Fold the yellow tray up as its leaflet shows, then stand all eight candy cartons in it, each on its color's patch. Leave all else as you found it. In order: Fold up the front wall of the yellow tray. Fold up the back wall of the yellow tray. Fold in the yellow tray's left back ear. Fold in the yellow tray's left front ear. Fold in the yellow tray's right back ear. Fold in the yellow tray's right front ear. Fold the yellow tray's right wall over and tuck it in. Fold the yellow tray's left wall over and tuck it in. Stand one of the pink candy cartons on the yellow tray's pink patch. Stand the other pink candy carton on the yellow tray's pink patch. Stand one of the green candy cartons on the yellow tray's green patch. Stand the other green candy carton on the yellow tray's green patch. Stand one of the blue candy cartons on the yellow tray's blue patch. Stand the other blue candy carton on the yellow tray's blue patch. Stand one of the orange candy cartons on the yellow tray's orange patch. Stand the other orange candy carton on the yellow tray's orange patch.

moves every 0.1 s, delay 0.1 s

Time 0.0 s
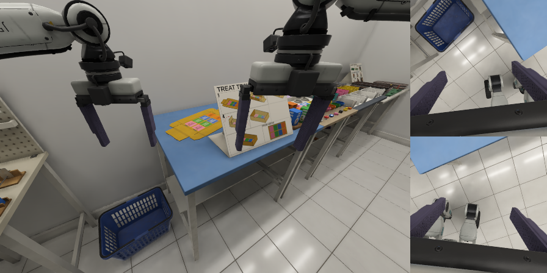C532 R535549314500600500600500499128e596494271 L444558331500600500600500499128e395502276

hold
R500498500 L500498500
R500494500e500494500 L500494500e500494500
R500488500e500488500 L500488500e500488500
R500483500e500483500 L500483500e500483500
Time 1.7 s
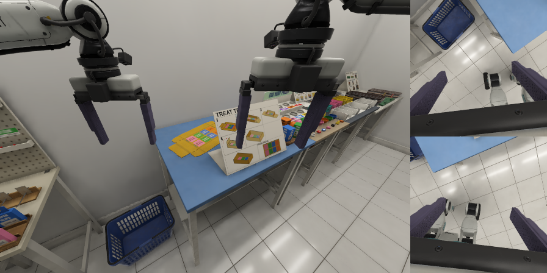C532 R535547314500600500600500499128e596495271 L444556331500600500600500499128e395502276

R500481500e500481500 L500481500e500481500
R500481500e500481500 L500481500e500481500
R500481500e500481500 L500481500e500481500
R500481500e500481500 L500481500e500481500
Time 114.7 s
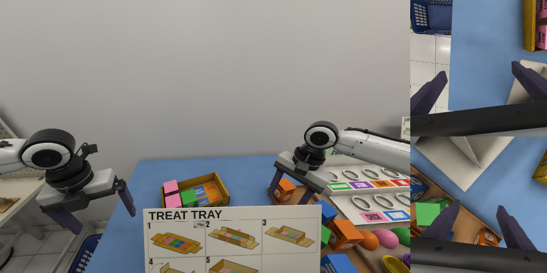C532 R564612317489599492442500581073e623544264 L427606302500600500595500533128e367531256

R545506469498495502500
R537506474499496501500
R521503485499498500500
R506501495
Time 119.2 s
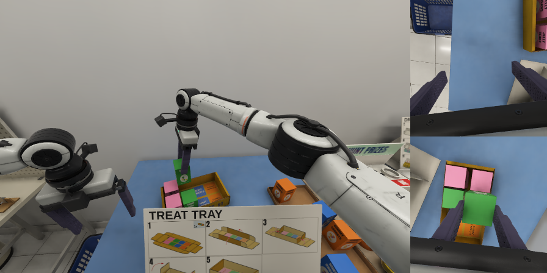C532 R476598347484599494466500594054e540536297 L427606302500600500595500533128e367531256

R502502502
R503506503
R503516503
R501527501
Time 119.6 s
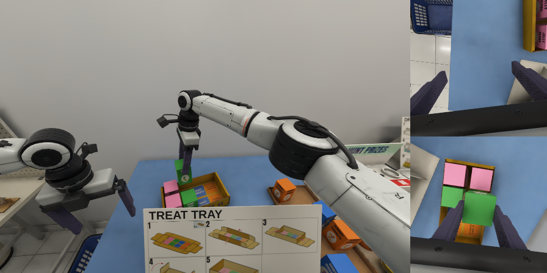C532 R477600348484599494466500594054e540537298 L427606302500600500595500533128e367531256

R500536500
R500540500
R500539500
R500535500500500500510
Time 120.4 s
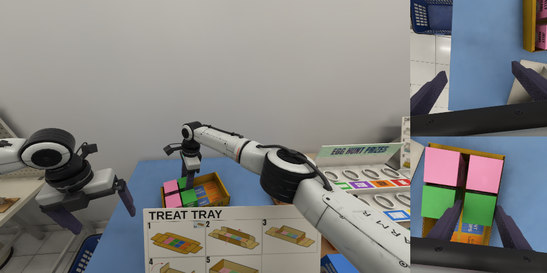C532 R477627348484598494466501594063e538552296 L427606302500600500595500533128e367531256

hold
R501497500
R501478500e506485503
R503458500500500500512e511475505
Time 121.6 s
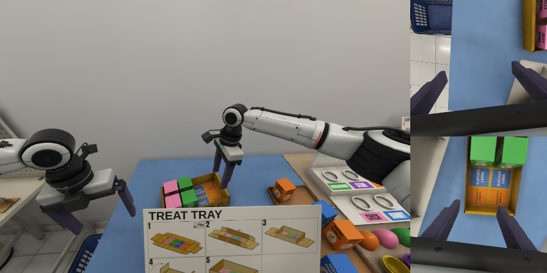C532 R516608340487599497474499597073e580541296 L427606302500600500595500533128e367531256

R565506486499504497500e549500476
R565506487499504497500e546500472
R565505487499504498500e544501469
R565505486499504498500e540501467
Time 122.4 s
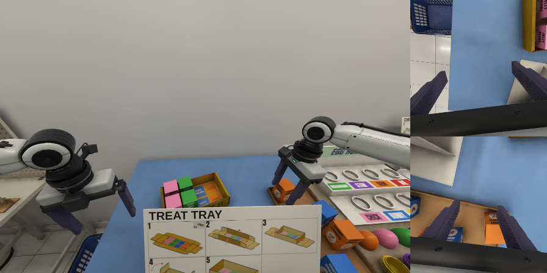C532 R572612325493600499486500599073e620541269 L427606302500600500595500533128e367531256

R539505450500504497500e528500447
R527505442500504497500
R517504438499504497500
R511504438499504498500
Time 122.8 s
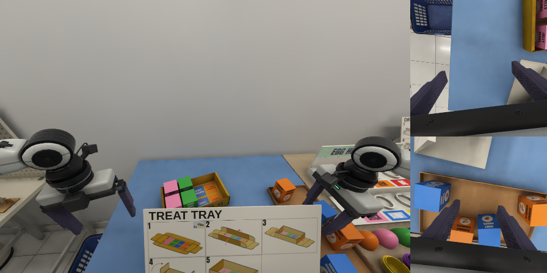C532 R587614302498600500492499600073e632541245 L427606302500600500595500533128e367531256

R507504443499503498500
R505504451499503498500
R502502471
hold
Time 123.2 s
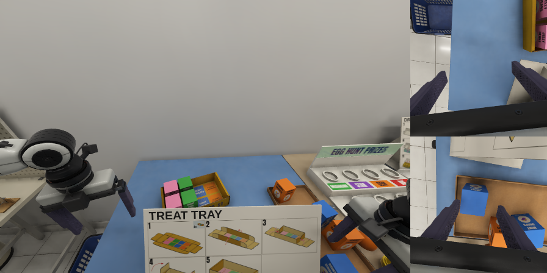C532 R590616279500600501497499600073e635541221 L427606302500600500595500533128e367531256

hold
hold
R500512500
R500523499500499500500
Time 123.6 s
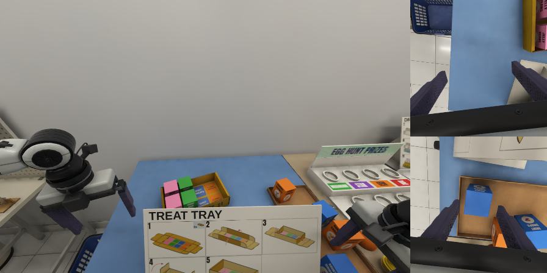C532 R590616279500600500497500600073e635541219 L427606302500600500595500533128e367531256

R500525500
R500521500500499500476
R500513500
hold
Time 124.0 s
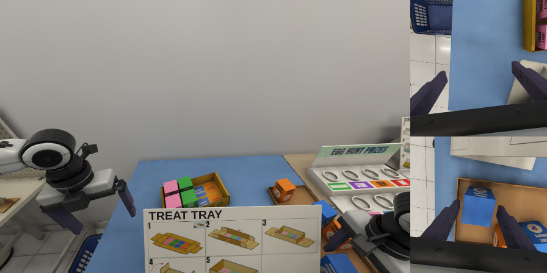C532 R590626278500600499496501600073e635542221 L427606302500600500595500533128e367531256

hold
hold
hold
R500499500
R500494500500500500494
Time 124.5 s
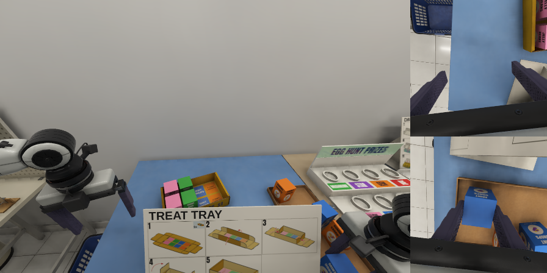C532 R590627279500600500496500600054e635542222 L427606302500600500595500533128e367531256

R500486500
R500471501
R499459506
R497463525500499500500
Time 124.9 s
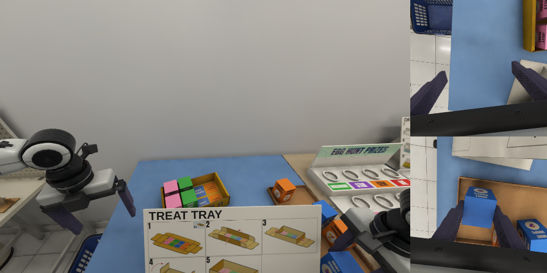C532 R590622278500600500496500600054e635541220 L427606302500600500595500533128e367531256

R495475547500497500500
R493488560500496500500e492498559 Le500501500
R490496564500496500505e487497559
R483498563501496500500e481496559
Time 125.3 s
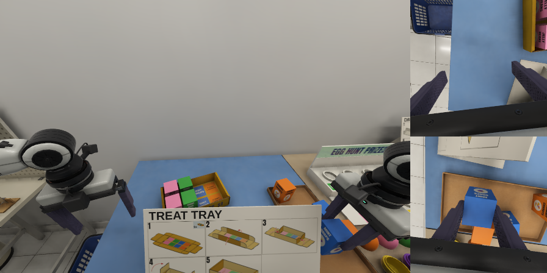C532 R588609296500600499492501600054e634541237 L427606302500600500595500533128e367531256

R475499560501496499500
R464499553502496499500
R453499544502496500500
R445499534502496500500
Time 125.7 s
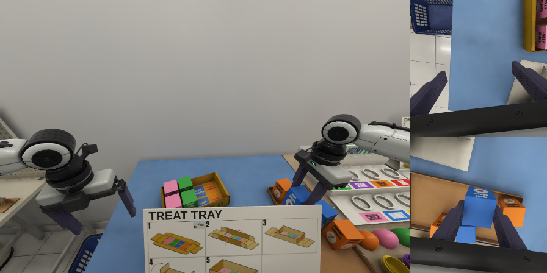C532 R577608322500600499486501599054e623540263 L427606302500600500595500533128e367531256

R440500526501495500500e460497542
R438500521501496500500
R437498518501496501500
R437499517501496501500
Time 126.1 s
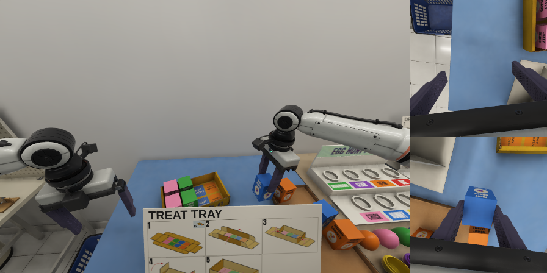C532 R552607335501600499479501598054e606538283 L427606302500600500595500533128e367531256

R437500518501496500500
R437499518501496500500e444497523
R437498518501496501500e440497519
R437498518501496501500e437498513
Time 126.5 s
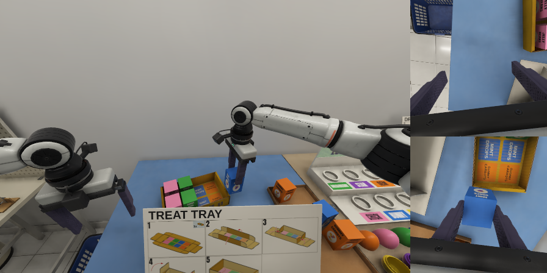C532 R524607343501600499473501596054e582539296 L427606302500600500595500533128e367531256

R438500517501496500500
R444499517501497500500
R453499514501497501500
R473499509
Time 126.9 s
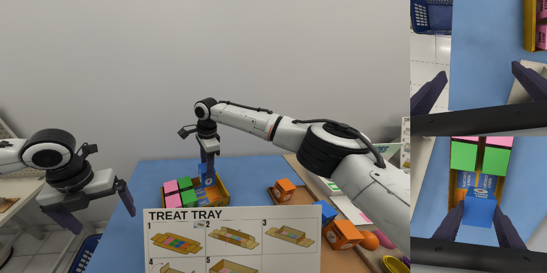C532 R501606349501600499468502595054e552539299 L427606302500600500595500533128e367531256

R492500504
R501500502
R501500501501500500500
hold
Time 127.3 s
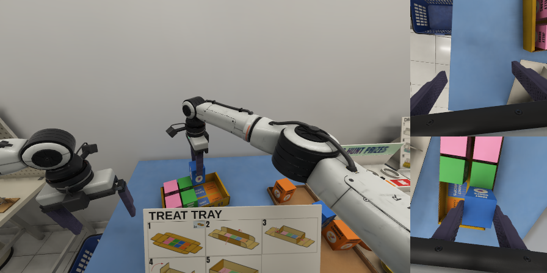C532 R491606352500600500466500594054e542539298 L427606302500600500595500533128e367531256

hold
R503501501
R504506502
R503518501
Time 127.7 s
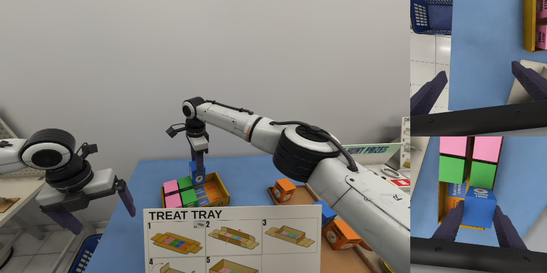C532 R491606353500600500466500594054e543540298 L427606302500600500595500533128e367531256

R501530500
R500536500
R500536500500500500510
R500530500500500500503
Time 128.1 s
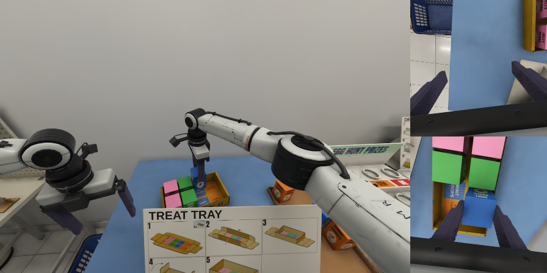C532 R492618353500600500467500594054e543546298 L427606302500600500595500533128e367531256

R500521500500500500507e496508498
R499510500
R500503500
hold
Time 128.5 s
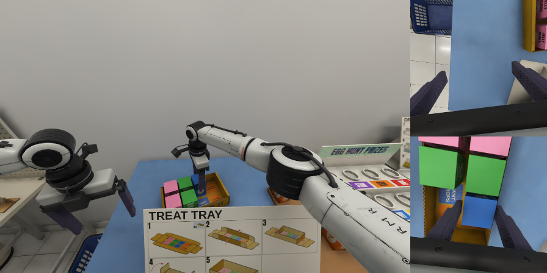C532 R492628353500600500467500594064e541550297 L427606302500600500595500533128e367531256

hold
hold
R500496500
R500478500
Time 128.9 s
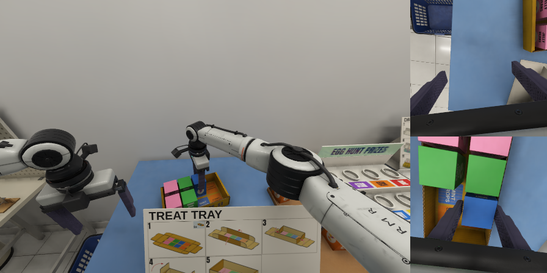C532 R492628353500600500466500594061e541551297 L427606302500600500595500533128e367531256

R502460499500501500512
R515459495500506500500
R531471491500513500500e546481507
R548486487500519500500
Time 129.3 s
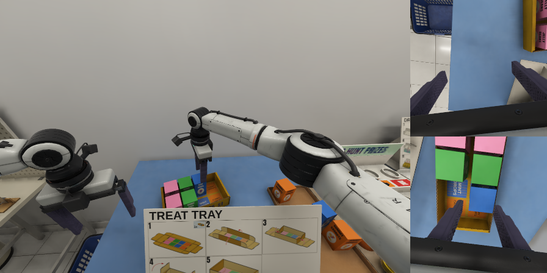C532 R496613352500600501473499596061e548544299 L427606302500600500595500533128e368531256

R559498483499523500500
R563503481499526500500
R564505480498526500500
R564505480498526500500e561499479
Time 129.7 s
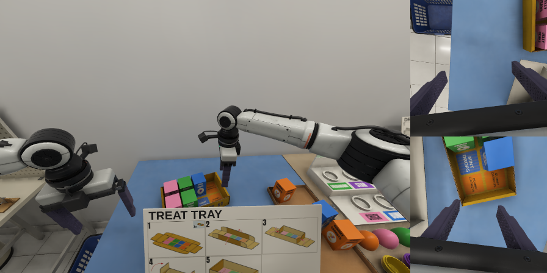C532 R521611344500600501508499600073e576541297 L427606302500600500595500533128e367531256

R564504481499526500500
R564504481499526500500
R564504480498526500500
R563504481498526500500
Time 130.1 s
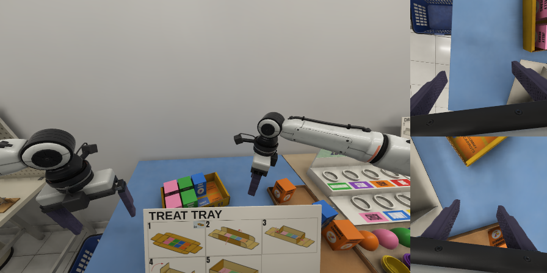C532 R549613335500600501545499589073e602542286 L427606302500600500595500533128e367531256

R563504481499526499500e539498463
R563504481499525499500e535497461
R563503481499525500500e532499458
R563503481499525500500
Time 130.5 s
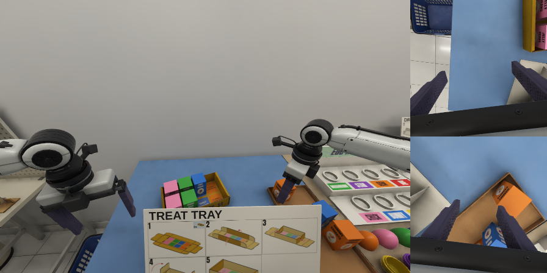C532 R577614327500600500576500565073e620542269 L427607302500600500595500533128e367531256

R561503482500525499500
R556503484500523499500
R548502486499519499500
R528501491499511500500
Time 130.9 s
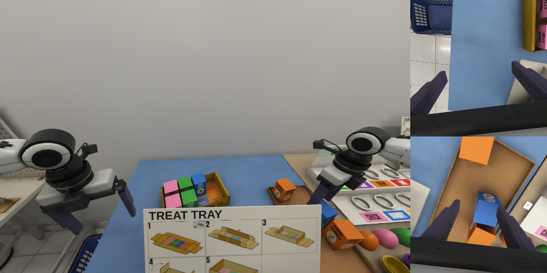C532 R602616319500600500594500533073e630542251 L427606302500600500595500533128e367531256

R509501497500504500500
hold
hold
R499511500
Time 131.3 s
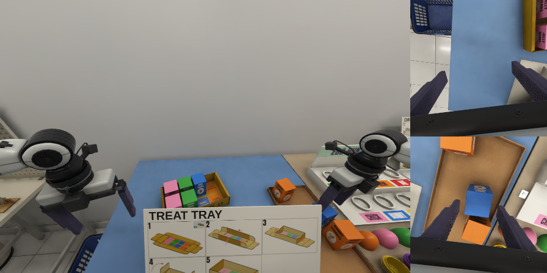C532 R607616317500600500596500527073e632542246 L427606302500600500595500533128e367531256

R499523500
R500526500
R500521500500500500476
R500512500
